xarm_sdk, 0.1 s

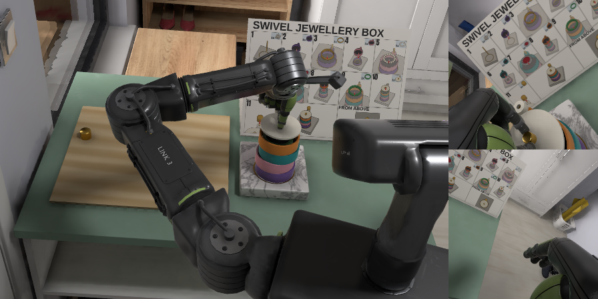R 381 -142 321, 0 0 -100, 100 0 0, 96, tips 15 -12 123, 21 106 124, 4 106 125, -13 107 122, -28 104 102. L 519 238 182, 1 -2 -100, -96 -28 -1, 2, tips 15 -35 124, 16 -61 125, 7 -44 65, -10 -42 58, -21 -41 53. Base. Camera -504 105 951, 74 19 -65, 30 -95 7
right.set_servo_cartesian([381.5, -142.3, 320.6, -179.9, 0.0, 90.0])
right.set_gripper_position(850)
right.move_thumb(15.0, -12.0, 123.1)
right.move_index(21.1, 105.7, 124.2)
right.move_middle(3.9, 106.3, 125.3)
right.move_ring(-12.5, 106.7, 121.6)
right.move_little(-28.1, 104.4, 102.2)
left.set_servo_cartesian([518.9, 237.9, 182.3, -179.6, -1.1, -74.0])
left.set_gripper_position(22)
left.move_thumb(14.8, -34.9, 124.4)
left.move_index(15.6, -60.7, 125.4)
left.move_middle(6.9, -44.0, 65.4)
left.move_ring(-9.7, -41.8, 58.0)
left.move_little(-21.4, -41.0, 52.8)
base.move(0.0, 0.0, 0.0)

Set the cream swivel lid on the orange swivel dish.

right.set_servo_cartesian([381.5, -142.1, 320.6, -180.0, 0.0, 90.0])
left.set_servo_cartesian([518.6, 238.6, 176.1, -179.7, -1.0, -74.0])
left.set_gripper_position(0)
left.move_thumb(15.6, -41.4, 122.5)
left.move_index(16.5, -54.3, 123.5)
left.move_middle(6.9, -44.1, 65.7)
left.move_ring(-9.7, -41.7, 57.8)
left.move_little(-21.0, -41.0, 53.0)
base.move(0.1, 0.0, 0.0)
